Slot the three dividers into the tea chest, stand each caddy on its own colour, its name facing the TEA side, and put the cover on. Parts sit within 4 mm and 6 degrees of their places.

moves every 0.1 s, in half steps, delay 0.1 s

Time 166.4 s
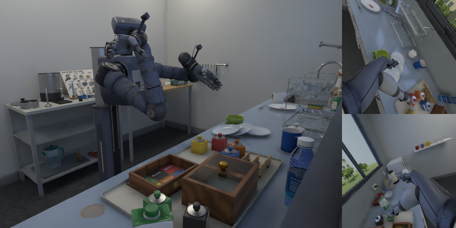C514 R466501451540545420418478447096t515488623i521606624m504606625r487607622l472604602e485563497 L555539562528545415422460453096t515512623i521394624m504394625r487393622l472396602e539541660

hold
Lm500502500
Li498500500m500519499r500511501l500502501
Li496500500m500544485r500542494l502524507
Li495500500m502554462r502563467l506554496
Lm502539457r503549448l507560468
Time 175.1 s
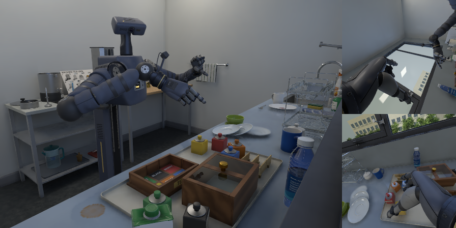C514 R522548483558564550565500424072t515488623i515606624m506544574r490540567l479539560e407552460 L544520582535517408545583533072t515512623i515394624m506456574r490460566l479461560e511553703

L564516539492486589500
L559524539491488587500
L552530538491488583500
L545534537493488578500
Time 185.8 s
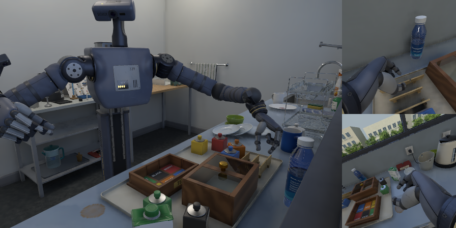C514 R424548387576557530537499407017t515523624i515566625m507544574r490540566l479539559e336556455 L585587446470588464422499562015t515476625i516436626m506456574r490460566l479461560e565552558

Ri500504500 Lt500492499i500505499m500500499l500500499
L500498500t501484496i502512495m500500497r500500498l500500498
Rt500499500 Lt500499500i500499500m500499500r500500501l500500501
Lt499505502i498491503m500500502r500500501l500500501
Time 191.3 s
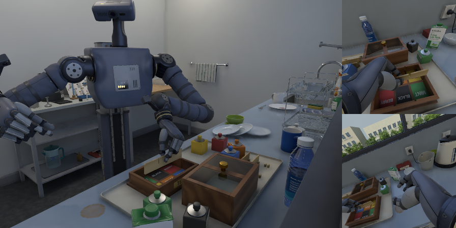C514 R424548387576557530537499407018t515524624i515570625m506544575r490540566l479539560e336556455 L495588431472586457418502557000t515461624i516447626m506455563r490458556l478458551e540573522

hold
hold
hold
L503502501501500502500
L503504501499500503500
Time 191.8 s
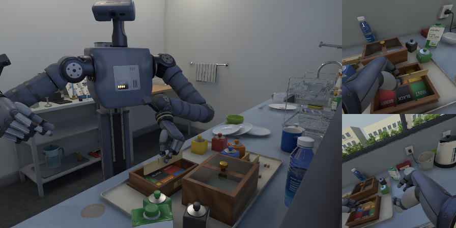C514 R424548387576557530537499407018t515524624i515570625m506544575r490540566l479539560e336556455 L495588431472586458419502559000t515461624i516447626m506455563r490458556l478458551e541573523

L503508501497500503500
L501512502
L501508502
L501504502
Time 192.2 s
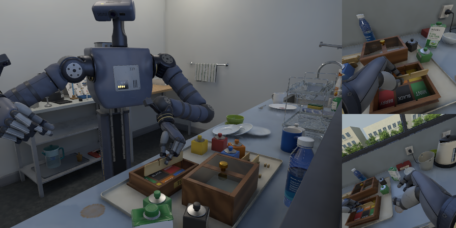C514 R424548388576557530537499407018t515524624i515570625m506544575r490540566l479539560e336556455 L496590431470585457419501559000t515461624i516447626m506455563r490458556l478458551e541574525

L500504500503500497500
L497506499506500495500
L497508499506500495500
L499506498505500496500
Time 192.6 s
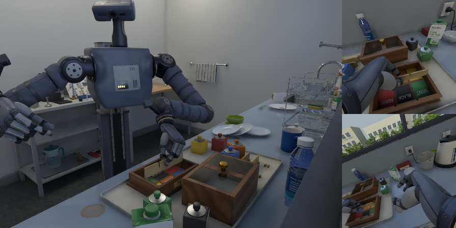C514 R424548387576557530537499407018t515524624i515570625m506544575r490540566l479539560e336556455 L496591431472587459419502559000t515461624i516447626m506455563r490458556l478458551e540574524

L500504500
Lt503490497r500499499
hold
hold
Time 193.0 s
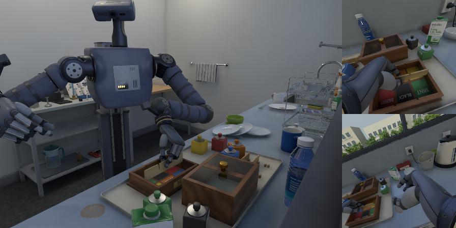C514 R424548387576557530537499407018t515524624i515570625m506544575r490540566l479539560e336556455 L496592431473588461419502559000t515461624i516447626m506455563r490458556l478458551e540574523

L500502500
L499506498
L500510500
L500510500
L500510500
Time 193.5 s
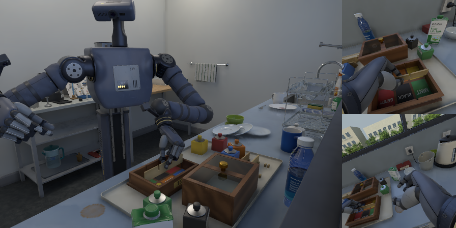C514 R424548387576557530537499407018t515524624i515570625m506544575r490540566l479539560e336556455 L495594431473588461419502559000t515461624i516447626m506455563r490457556l478458551e539574523

L500510500
L500512500
L500512500
L501512502502500499500
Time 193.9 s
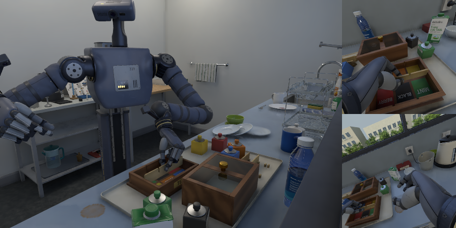C514 R424548387576557530537499407018t515524624i515570625m506544575r490540566l479539560e336556455 L495596430473588461419502559000t515461624i516447626m506455563r490457556l478458551e539575524

L500510500e504496500
L500510500
L500510500
L501510502
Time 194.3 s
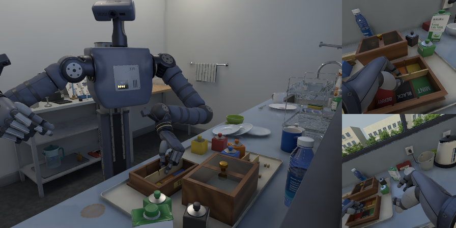C514 R424548387576557530537499407018t515524624i515570625m506544575r490540566l479539560e336556455 L496598430474588461419502559000t515461624i516447626m506455563r490457556l478458551e539575524

hold
L500500500
hold
hold
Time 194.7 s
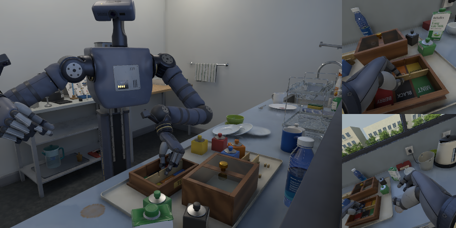C514 R424548388576557530537499407018t515524624i515570625m506544575r490540566l479539560e336556455 L495600431474588461419502559000t515461624i516447626m506455563r490457556l478458551e539575525

Lt501495498i501505498
Lt500499500i500501500
Lt500501500i500498500
Lt500503500i500498500
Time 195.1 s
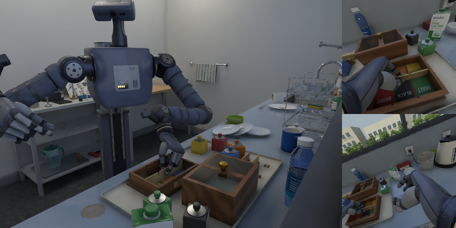C514 R424548388576557530537499407018t515524624i515570625m506544575r490540566l479539560e336556455 L495600431474588461419502559000t515462624i516446626m506455563r490457556l478458551e539575525

Lt500504500i499496500
Lt500508500i499491500m500500502r500501502l500501502
Lt500511500i499487500m500500504r500503503l500502504
Lm500501507r500502506l500501503
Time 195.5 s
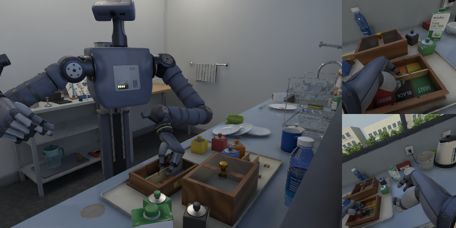C514 R424548387576557530537499407018t515524624i515570625m506544575r490540566l479539560e336556455 L495600431474588461419502559003t515467624i516442626m506455563r490458556l478459552e539575525

Lm500501503r500501504l501502503
Lm500502505l501502503
Lm500501504r500500502l501501503
Lr500500502
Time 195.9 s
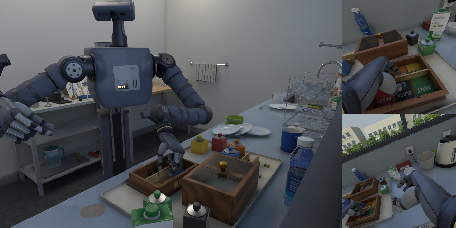C514 R424548387576557530537499407018t515524624i515570625m506544575r490540566l479539560e336556455 L495600431474588461419502559016t515475624i515432626m506457569r490460562l478461556e539575525

Lm500500502r500500502
L500498500m500499502r500500502l500500501
L500496500r500500502l500500501
L500492500r500500502
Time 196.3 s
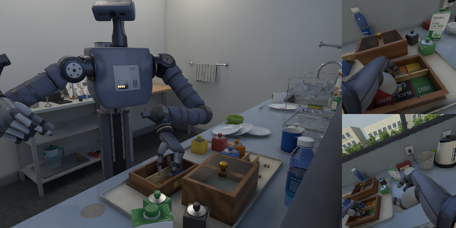C514 R424548387576557530537499407018t515524624i515570625m506544575r490540566l479539560e336556455 L495599431474588461419502559017t515475624i515431626m506457574r490460565l478462559e539575525

L501482502l501499501
L501466502
L515448504501502497500
L539432509505502496500e534464493
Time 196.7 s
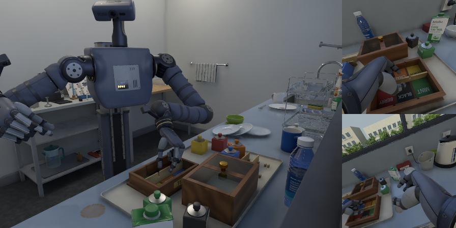C514 R424548387576557530537499407018t515524624i515570625m506544575r490540566l479539560e336556455 L496594431474588461419502559017t515475624i515431626m506456574r490460566l479461560e539574524

L572434518507500497500e551456510
L599454525509500496500e559460537
L617474530510502493500e561462556
L622488532510502493500e558462564
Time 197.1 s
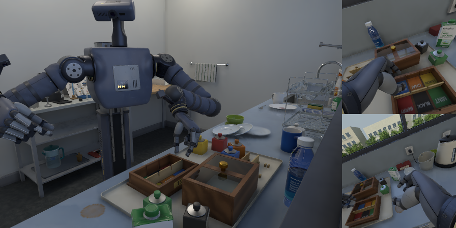C514 R424548387577557530537499407018t515524624i515570625m506544575r490540566l479539560e336556455 L513582435477591467420502560017t515475624i515431626m506456574r490460566l479461560e549566526

L621496531510502493500e551462565
R500500500 L623498530512502492500e544462563
L623500530512502492500e535462559
L621498531511502491500
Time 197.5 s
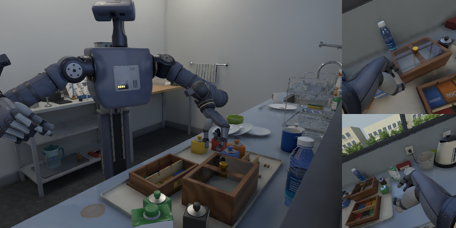C514 R424548387577557530537499407018t515524624i515570625m506544575r490540566l479539560e336556455 L541581443481595475421501561017t515475624i515431626m506456574r490460566l479461560e560558541

L621500531509502491500
L621506531510502493500
L612520528510502493500
L597538524506500495500
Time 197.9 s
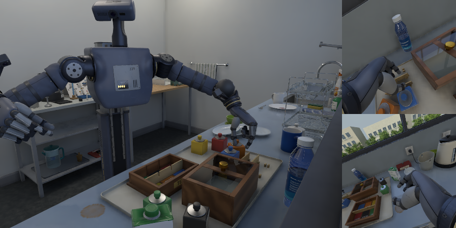C514 R424548388576557530537499407018t515524624i515570625m506544575r490540566l479539560e336556455 L568582450486598483422500563017t515475624i515431626m506456574r490460566l479461560e566551552

L567548518505500496500
L533546509503500497500
L508532503e499504503
L500514500
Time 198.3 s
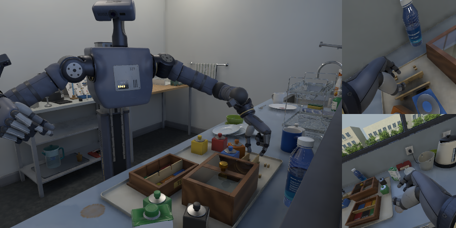C514 R424548388576557530537499407018t515524624i515570625m506544575r490540566l479539560e336556455 L580592453489598486422500563017t515475624i515431626m506456574r490460566l479461560e566551556

hold
hold
L498512501t500496500i500506500
L498524501t500495500
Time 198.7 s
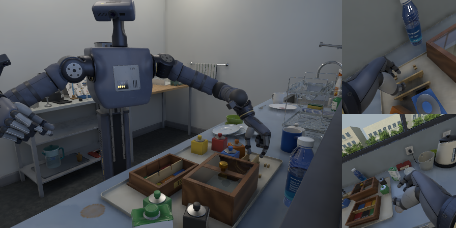C514 R424548388576557530537499407018t515524624i515570625m506544575r490540566l479539560e336556455 L580594453489598486422500563015t515475624i515432626m506456574r490460566l479461560e566551557

L499530503502500499500i500507499
L501532502t500496500i501507500
L500526500t500496500
L500516500t500496500i501505500
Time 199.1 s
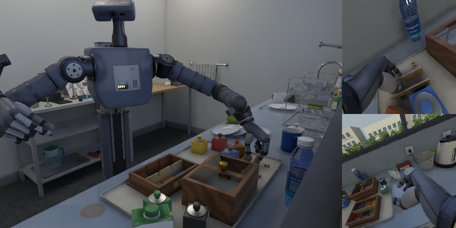C514 R424548387576557530537499407018t515524624i515570625m506544575r490540566l479539560e336556455 L580600453489599487422500563005t515469624i516441626m506456574r490460566l479461560e565553557

L500508500t500496500i501507500
Lt500496500
Lt499496500i500505499
Lt500496500
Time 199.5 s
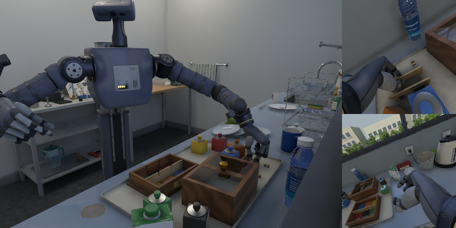C514 R424548387576557530537499407018t515524624i515570625m506544575r490540566l479539560e336556455 L580601453489599487422500563000t515465624i517447626m506456574r490460566l479461560e565554557

Lt500499500i500503499
Lt501495498i501508498m500500499r500500499l500500499
Lt501491497i502512496m500500497r500500497l500500497
L498496501t501490497
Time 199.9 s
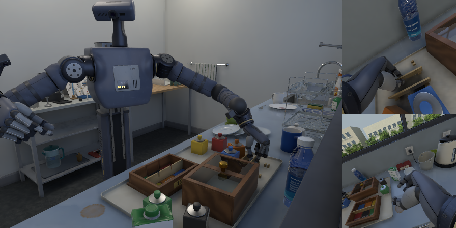C514 R424548387576557530537499407018t515524624i515570625m506544575r490540566l479539560e336556455 L580601453489599487422500563000t515464624i517448626m506456574r490460566l479461559e565554557

L498480501t501490497i502511496m500500497r500500497l501500497
L498462501m500500497r500500497
L493440499500510500500m500500497r500500497l501499498
L485424496498520501500m500500497r500500497l500500498
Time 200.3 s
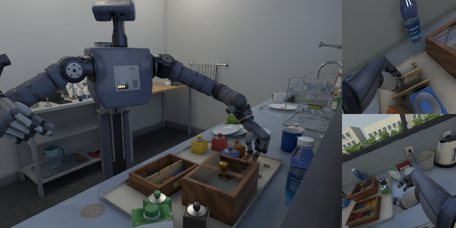C514 R424548387576557530537499407018t515524624i515570625m506544575r490540566l479539560e336556455 L579595453489599487423500564000t515463624i517449625m506456569r490460562l479460555e565553557

L463420491498530501500
L441428485498540501500m500500497r500499497l500500498e510472493
L423448480498546501500e507480486
L413466478498548501500m500500497r500499498l500499498e502492481
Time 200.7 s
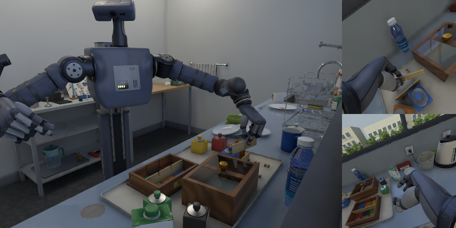C514 R424548388576557530537499407018t515524624i515570625m506544575r490540566l479539560e336556455 L569579451486598489441501581000t515463624i517449625m506456566r490460558l479460553e568547556

L410480475496548502500e497500475
L412488476497550503500m500499498r500499499l500499499
L413494478497550503500
L413500478499550503500
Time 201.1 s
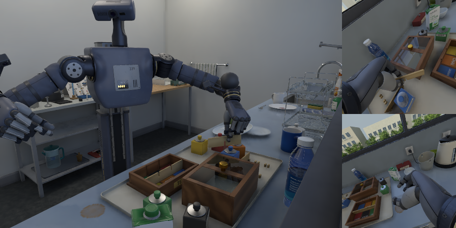C514 R424548388576557530537499407018t515524624i515570625m506544575r490540566l479539560e336556455 L549575446481598493475502597000t515463624i517449625m506455563r490459557l478459551e567546551

L410500477499550503500r499499499l500499499
L410500475497550503500
L410500475497550503500
L410502475499548503500
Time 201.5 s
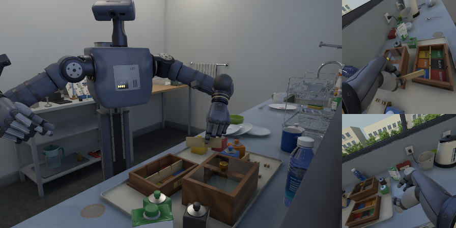C514 R424548387576557530537499407018t515524624i515570625m506544575r490540566l479539560e336556455 L527575440478598500518504598000t515463624i517449625m506455563r490458556l478458551e564549538

L408508476499548503500
L406516477499546503500
L418534480499538503500
L438548484499530503500
